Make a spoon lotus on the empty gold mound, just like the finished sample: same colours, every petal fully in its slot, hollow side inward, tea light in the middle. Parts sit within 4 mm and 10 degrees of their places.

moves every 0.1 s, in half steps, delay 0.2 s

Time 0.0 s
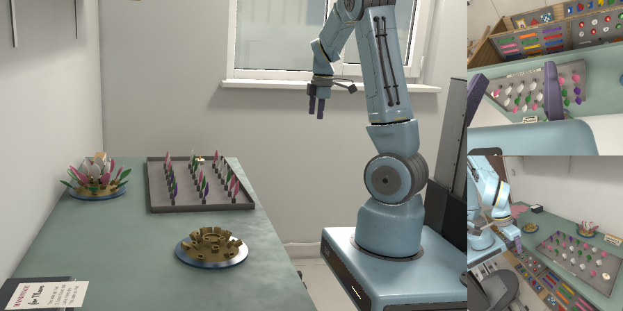C515 R568568597499600499514500401072e576484524

hold
B500497500
B500491500
B500481500
B500471500
B500462500
B500455500
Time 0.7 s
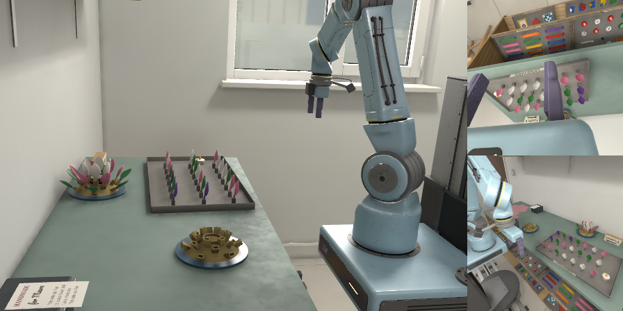C515 R567568603499600500514500401072e576484527

B500449500
B500443500
B500438500
B499436500
B499434500
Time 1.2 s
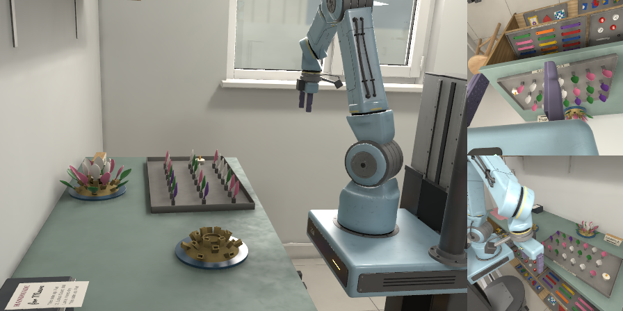C515 R563568633499600500514500401072e571484559

B500433500
B500434500
B500437500
B500442500
B500446500
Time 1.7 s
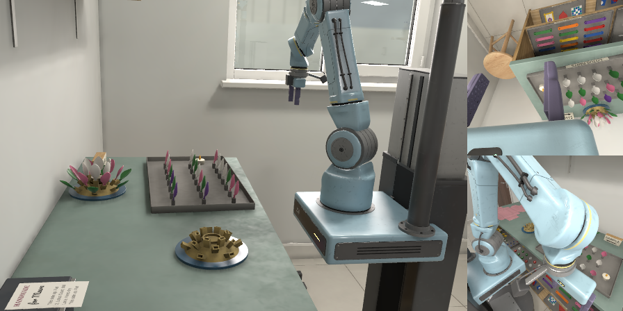C515 R559569666499600499514499401072e568484588

B500452500
B500459500
B500468500
B500476500
B500486500
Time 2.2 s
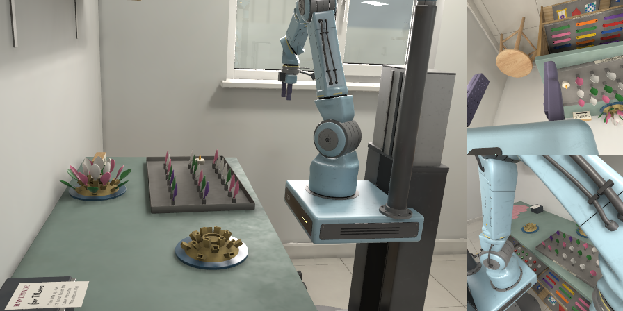C515 R555568692499600499514500401072e563484616

hold
hold
hold
hold
hold
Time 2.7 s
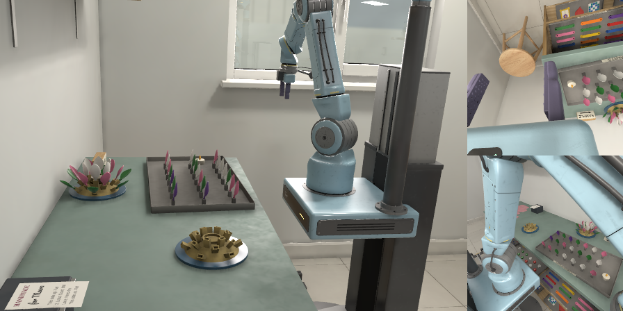C515 R554568696499600499514500401072e563484623

R497500499
R485504494
R469510489500496500500
R445522480500486500500
R426534472500476500500
R414546467500466500500
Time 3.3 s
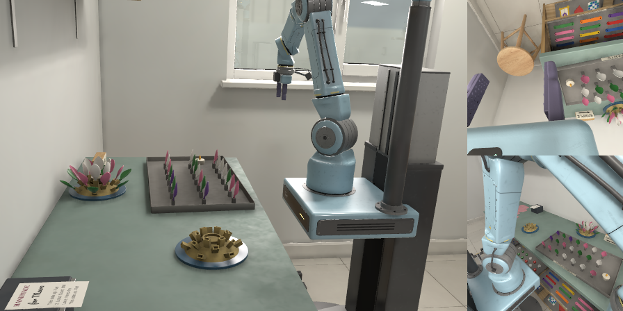C515 R550570695499600499516500401072e562484622

R407552467500460500500
R405554468500458500500
R405554466502458499478
R405554466503458501500
R405554468501458502500
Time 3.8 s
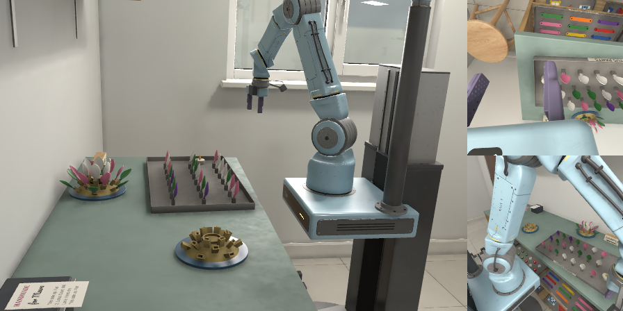C515 R523585685500600500553500415069e550488623

R406556470500458500500
R406556470500458500500
R404556470500456500500
R405556472501458502500e435540508
R411552472501464502500
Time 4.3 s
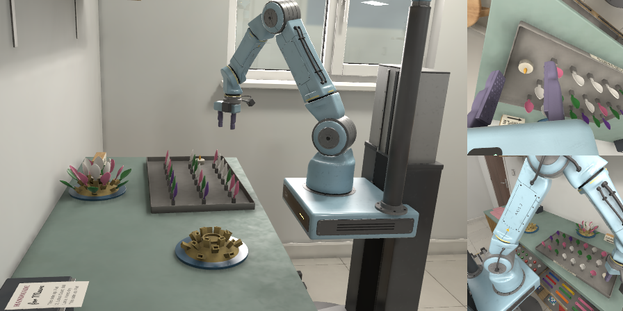C515 R499599677500600500580500439050e538494626

R420546475500472500500
R442538483500484500500
R465528488501492502500
R485512494501498502500
R496504499
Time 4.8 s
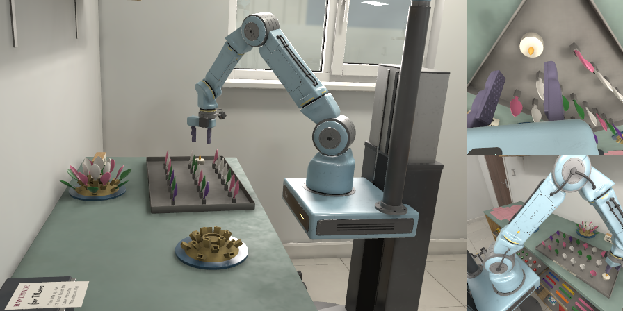C515 R478612670500600500593500463050e521505629

hold
hold
R501516497
R503534495
R502544493
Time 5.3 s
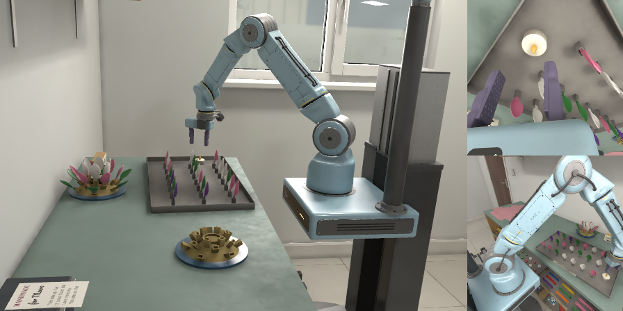C515 R478613670500600500593500463050e521505629

R504544492
R503540495
R501534497
R500526500
R496520501
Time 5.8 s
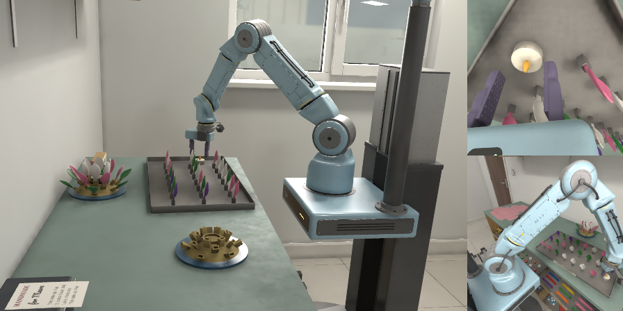C515 R478625668500600500593500462050e516511632

R494514502
R492508502
hold
R498500501
R500500500502498499482
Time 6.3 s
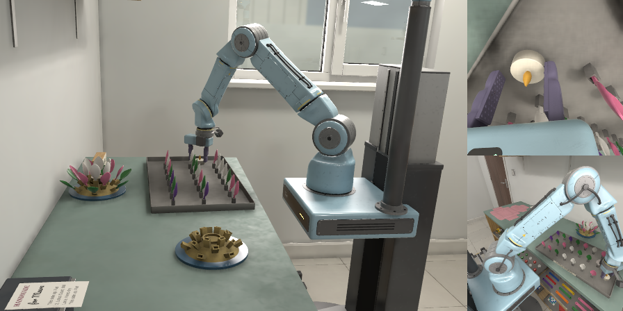C515 R477628669500600500593500462050e514513633

hold
R500500500500500500500
hold
hold
hold
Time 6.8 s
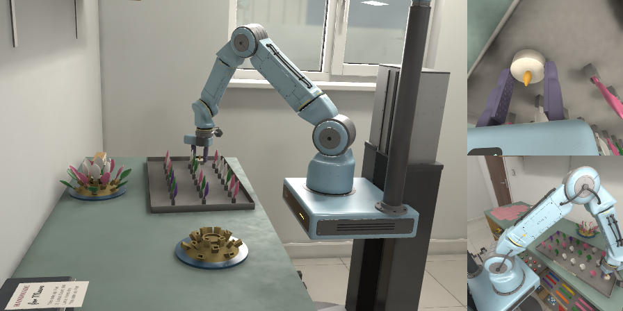C515 R477628669500600500593500463036e514513633

R500498500500500500494
R500490500
R500478500
R500464500
R500454500
R500454500
R500462500e511484482
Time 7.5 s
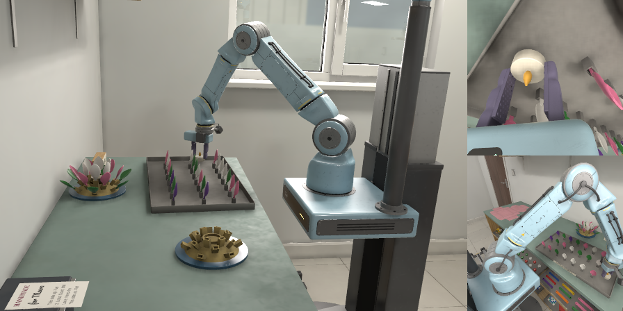C515 R477623669500600500593500463036e516511631

R500478500e502492487
Re499498496
hold
R500502500
hold
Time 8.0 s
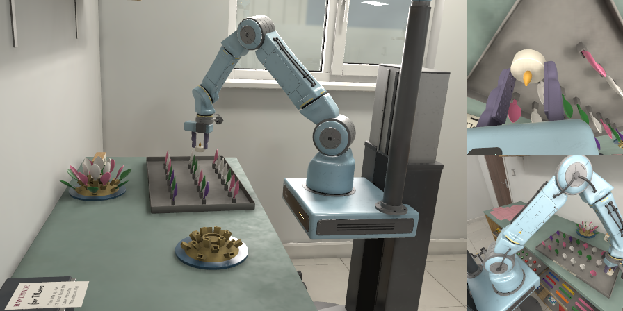C515 R477615669500600500593500463036e519507628

hold
R501484496
R502464487
R503444463500496500500
R506436439500492500500
R508436415500486500500
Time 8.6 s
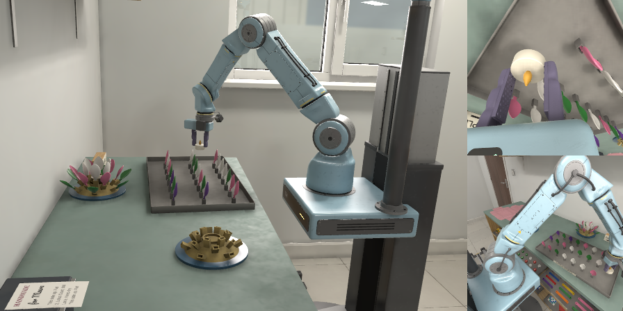C515 R478610667500600500593500463036e523502624

R512442400499482498500
R511452391499480498500
R512460389500478500500
R513466384500476500500
R513472384499478498500
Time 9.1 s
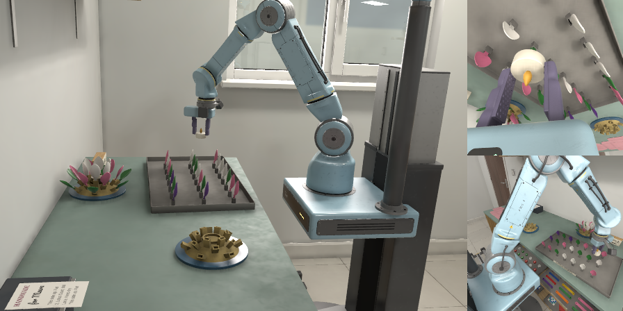C515 R480596644500600501597500476036e533492612

R510478383499478498500
R511480385500478500500
R512484381498476501500
R512488381498476501500
R510492383500478500500
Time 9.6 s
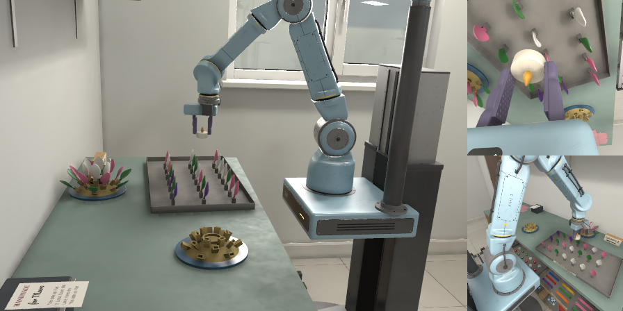C515 R484588609500600501600500500036e547485598

R510492383500478500500
R512496381500478500500
R512498381500478500500
R512502381500478500500
R510506381499476498500e490510455
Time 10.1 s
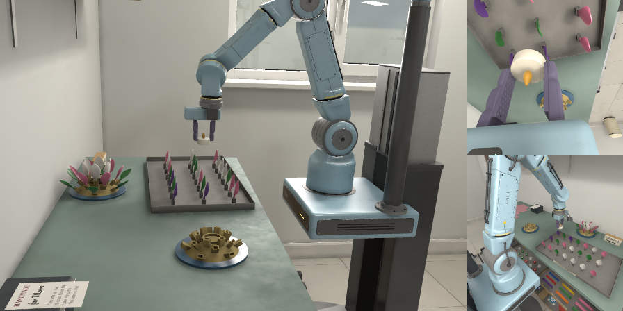C515 R487586580499600501598500519036e550484591

R510508381499476498500
R512510381500478500500
R511514385498478501500
R510520381500478500500
R508524384500478500500
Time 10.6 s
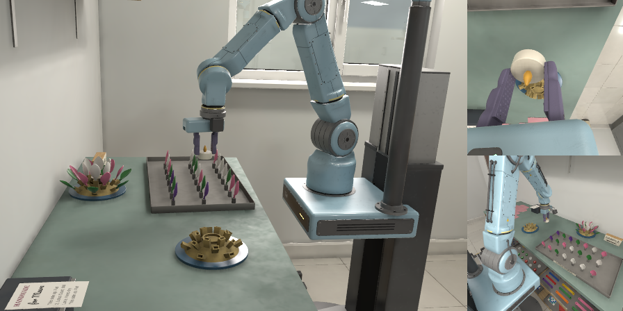C515 R491588545500600502591499542036e545488577

R510528383500478500500
R510534387500478500500
R510544389500480500500
R509552405499484503500
R508556420498490501500
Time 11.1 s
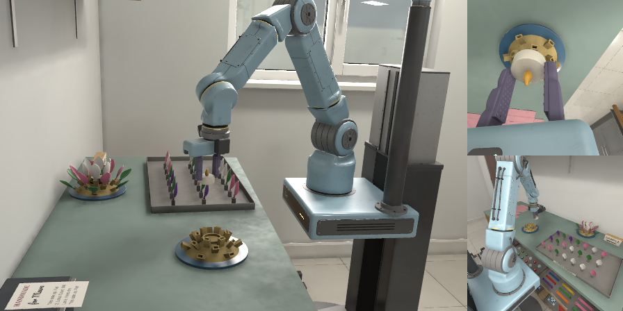C515 R494596513500600502580499560036e537498559

R504550448498494501500
R500538475
R501520491
R500508500
hold
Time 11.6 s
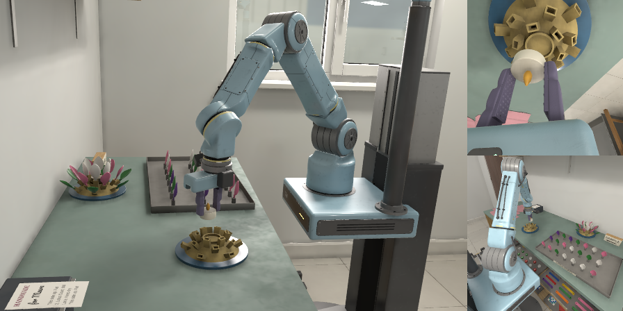C515 R495608498499600502575499566036e533506549

hold
R506514500
R514530498
R514538498e501514479
R512536498
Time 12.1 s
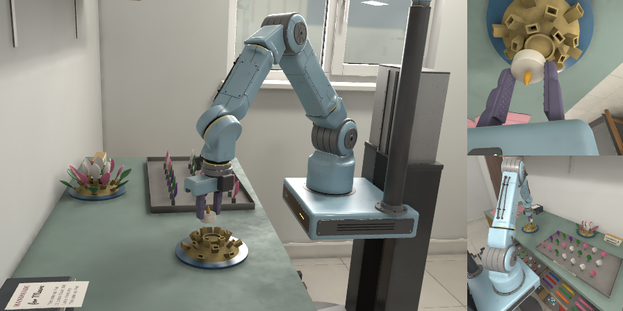C515 R496610498499600501576500565036e532507549

R506532500
R500526500
R500520500
R502512499
R502506499
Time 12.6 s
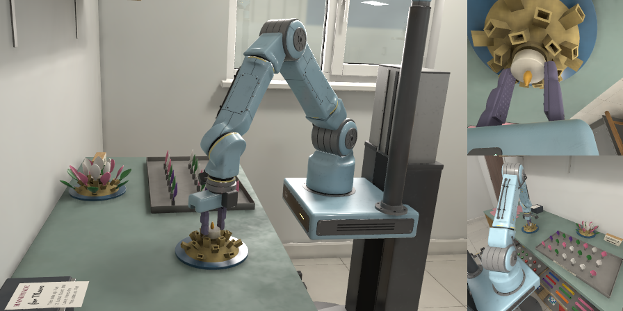C515 R498619497499600501576500565036e531511544

hold
hold
hold
R500500500500500500510
R500500500500500500505
hold
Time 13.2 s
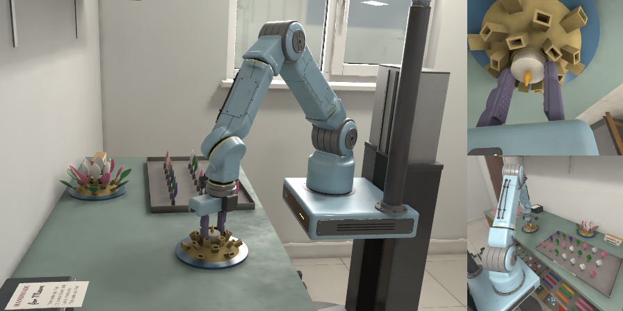C515 R498621497499600501576500565036e531511544

hold
R502492499
R502480499
R503466503
R500460506
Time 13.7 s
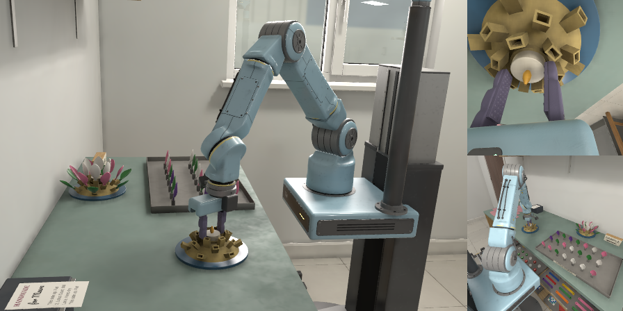C515 R498620497499600501576500565041e532510544

R493464523500498500500
R483474550501494502500
R473482580499486509500
R464484604499476515500
R461486618498468520500
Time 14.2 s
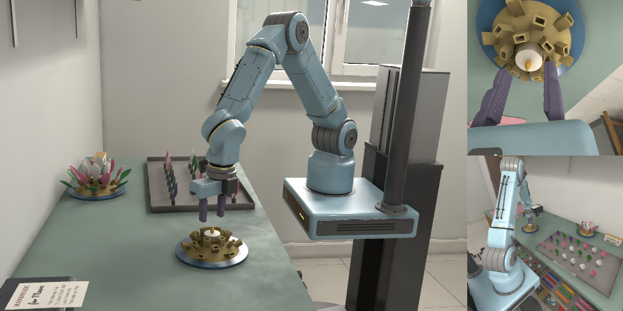C515 R496611505497600501573501568041e534503554

R459488619500466521500
R459490619501466523500
R457490621503466522500
R457490621505466522500
R459490619506466523500
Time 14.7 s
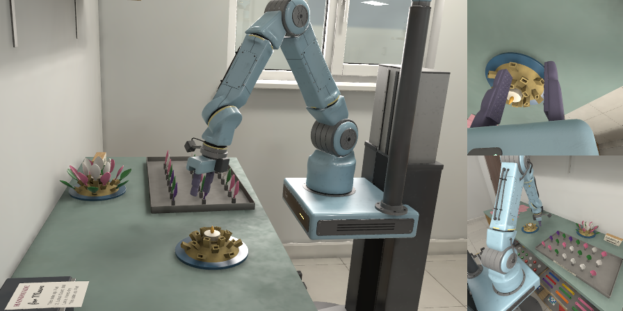C515 R486608534480598497551513585041e536495569

R459490619506468525500
R457490619508468525500
R455490620510468524500
R455488620512468525500
R457488619512468525500e486502530
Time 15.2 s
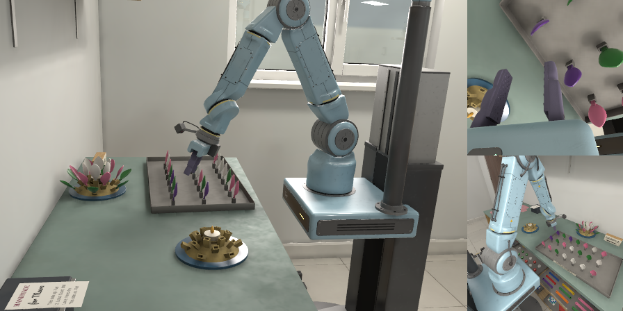C515 R473605570458590492515516598041e537490586

R456490617512470525500e476508537
R456492617514474525500e469514540
R459494608513478521500e467516540
R466498589509486514500e468518538
R474508561504494507500e473518528
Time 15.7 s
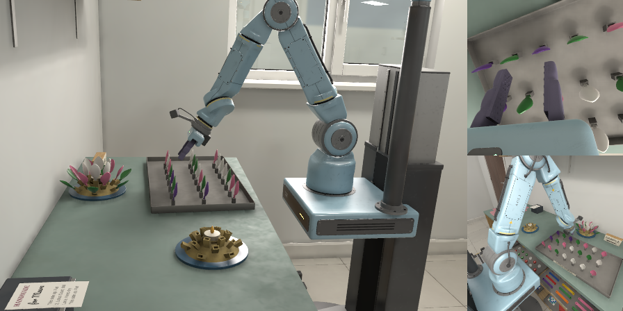C515 R462602599442581488487505599041e533492593

R483508533501498504500
hold
hold
hold
hold
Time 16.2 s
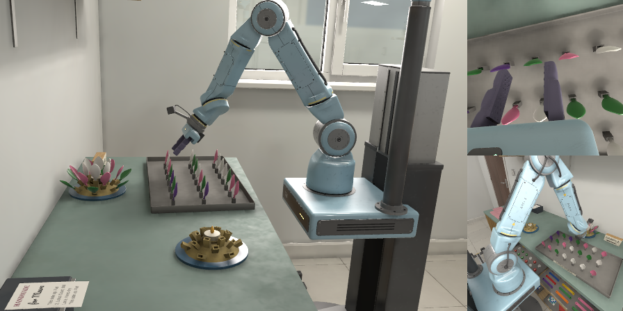C515 R456603614437577487480500598041e527495600

hold
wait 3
R501516496
R499532492
R499542490499498498500
R499544492
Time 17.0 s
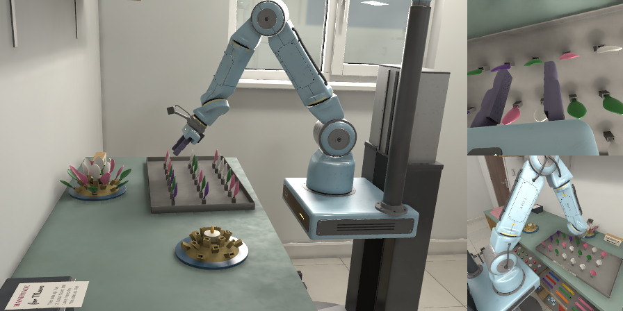C515 R456605613437577487480500598041e524497599

R498542492
R496538493498500501500
R492532496
R491526497
R492520496
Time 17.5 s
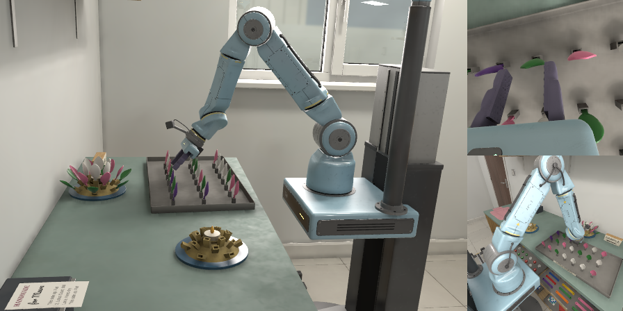C515 R455616611438577486479501598041e517503597

R494516496
R496510495
R498506492
hold
hold
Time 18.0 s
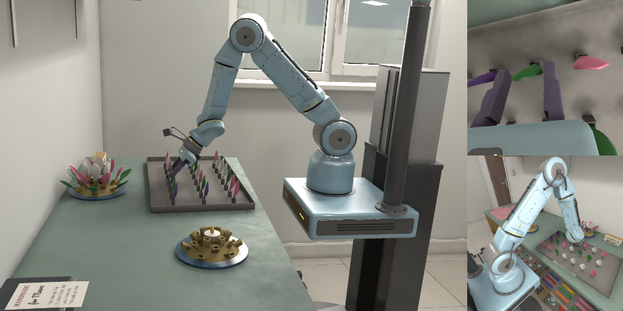C515 R453621609438577486479501598041e512507596

R500500500500500500483
hold
hold
hold
hold
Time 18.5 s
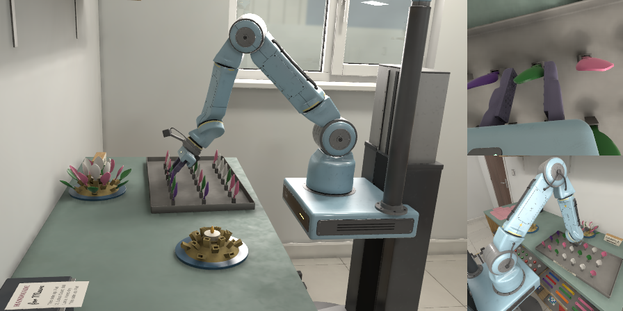C515 R453621609438577486479501598032e512508595

hold
R500500500501500497490
R498498501502500493500
R498492501503500491500
R498476501
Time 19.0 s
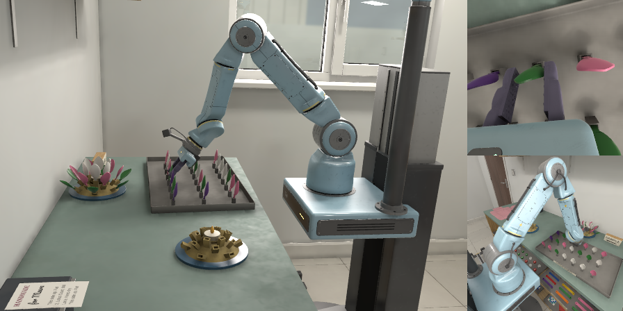C515 R453621609440579486479501598031e512507596

R500464500
R500466500502500499500
R500476500
R500488500
hold
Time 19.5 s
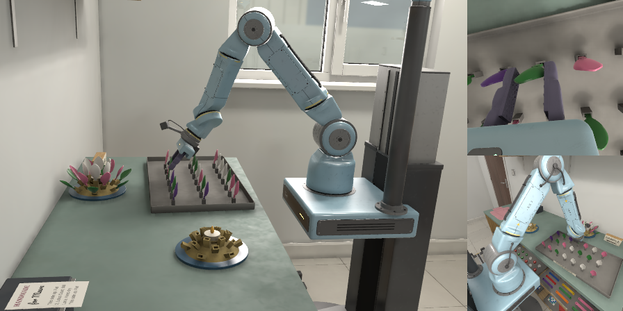C515 R453614609442580488479500598031e518502597

hold
hold
R499482496497502499500
R499464490495506497500
R503452478488514495500
R505450463480522492500
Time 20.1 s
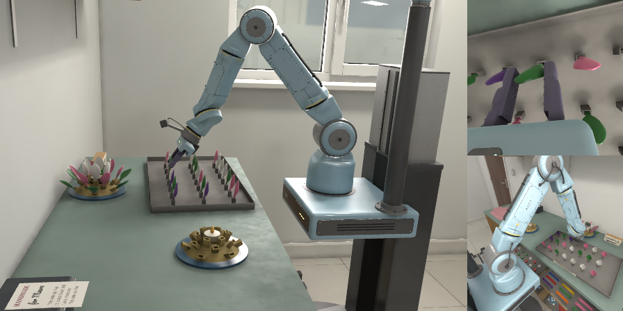C515 R453612608442581487480501598031e520500597

R507454458477526488500
R512470458477526488500
R516482457480524490500
R519486456480524490500e522488510
R521488453479526488500
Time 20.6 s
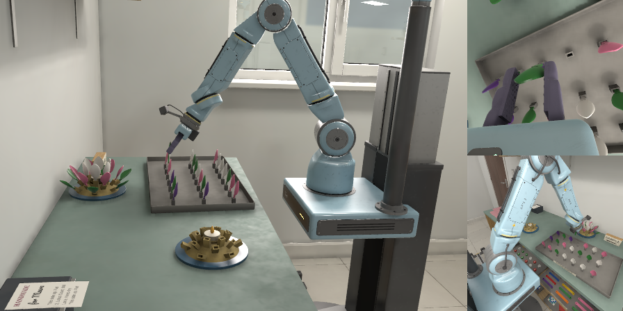C515 R454600599446583485500518598031e531493602

R525492448477530487500
R534498436474534483500e517490455
R541502432471538482500e518490444
R547506419468546479500
R555512411464552474500
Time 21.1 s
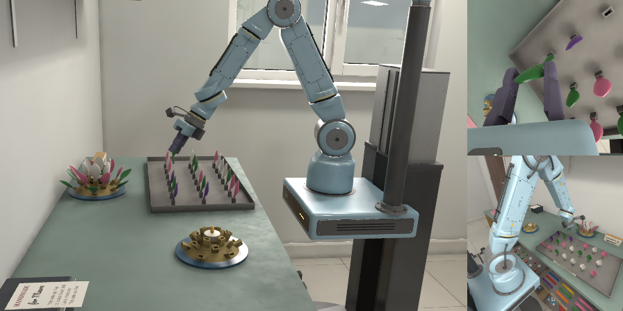C515 R462598584452586480532538587031e537489595

R560518407464556472500
R565524408465556471500
R565526409467556471500
R566528411469556468500
R568530411469558468500
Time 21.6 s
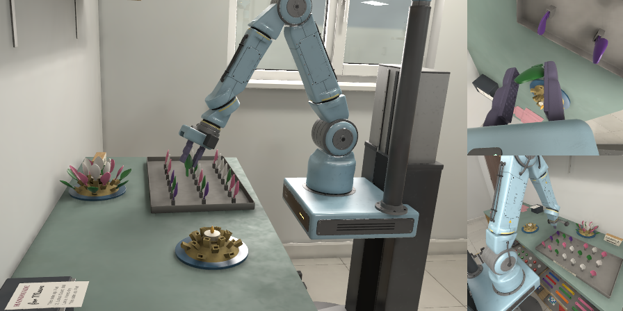C515 R478602559462589473577546545031e540489586

R568532413471558468500
R570534412472558465500
R566534420474554466500
R565538422479550469500
R559538428484540476500
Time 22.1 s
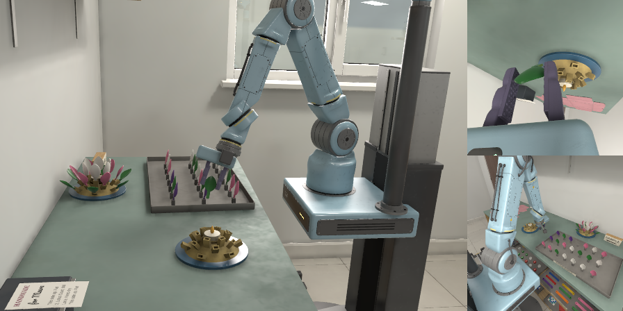C515 R495610538473590467596526491031e539491576

R541532445491524484500
R520522464496510493500
R506512481
hold
hold
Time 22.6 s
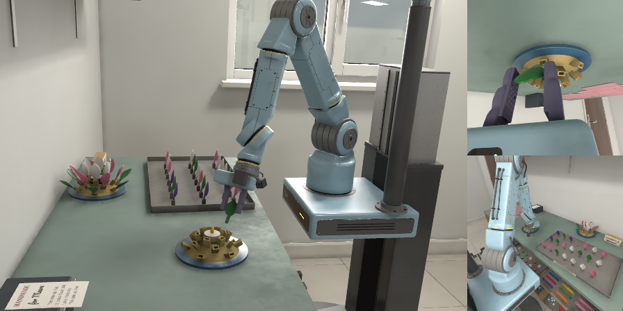C515 R508619521480591463592504460031e539496560

hold
R492504494
R483510487500502500500
R484514482
R491514480
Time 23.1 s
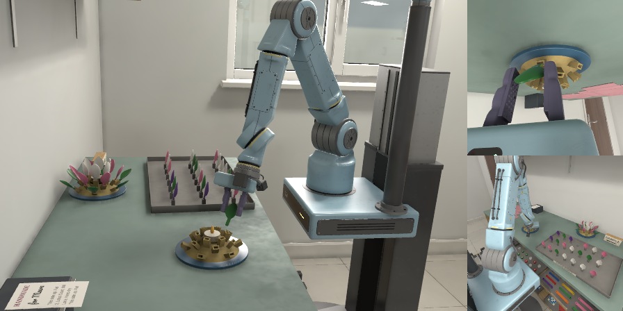C515 R508619520479590463592504460031e539497560

R494512481
R493510483
R494506489
R497504490
hold
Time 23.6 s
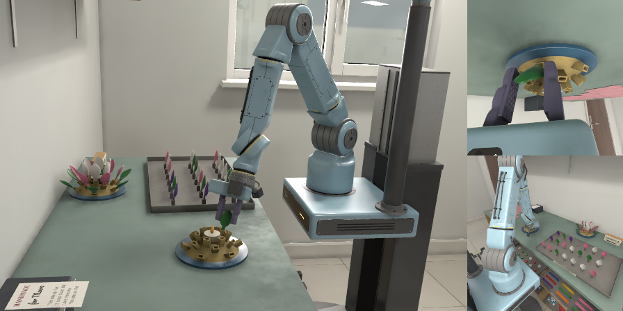C515 R505623515479590463591504459031e536501555

hold
hold
R500500500500500500510
hold
hold
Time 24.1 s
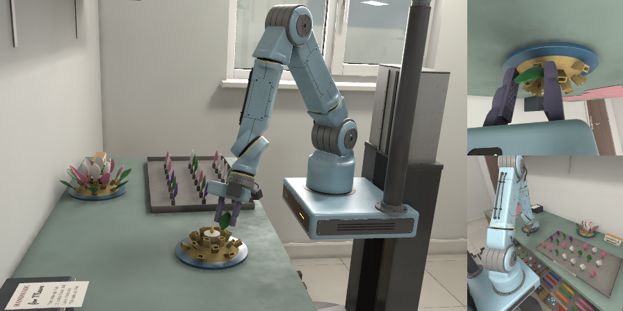C515 R504623514479590463591504459032e536501555

hold
R503496501
R508486504
R512468511
R513450521
